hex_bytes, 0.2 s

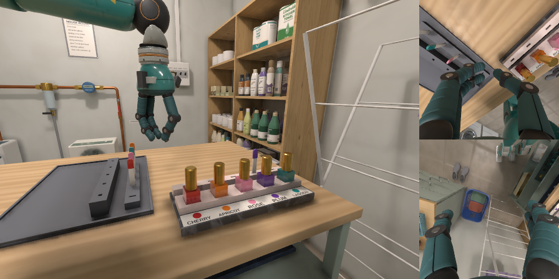R 347 -137 -130, 0 100 0, -70 0 71, 126, tips 0 -75 146, 12 74 147, -12 74 147. L -114 88 399, 0 100 3, 87 2 -49, 14, tips 0 16 145, 12 -15 147, -12 -15 146. Base. Head 45 14. Camera 240, 0 25 97, 100 0 0

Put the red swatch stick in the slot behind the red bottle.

8008008008008008000008008008008008008008008008006CE64B8277EA7EB83FE3C800800800800800800800800800800800800800800
